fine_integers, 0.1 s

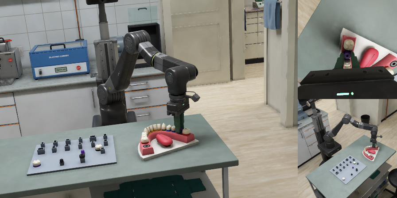R 656 280 942, 0 0 -100, 79 -62 0, 21. Base. Camera 2191 44 1567, -95 7 -30, 10 99 -8
65561,27957,94178,28253,13705,-75,2059,0,0,0

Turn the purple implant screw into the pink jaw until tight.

65568,27948,94175,30590,7104,-97,1701,16,-3,3
